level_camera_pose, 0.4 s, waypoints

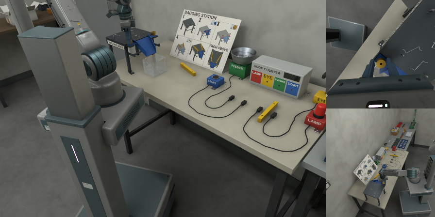R -221 480 1338, 1 100 1, 3 -1 100, 35. Base. Camera 684, -4 58 81, 100 7 0
R445620585501600501503499600035 B500500500

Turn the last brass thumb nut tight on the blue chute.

R445620585501600501423500564035
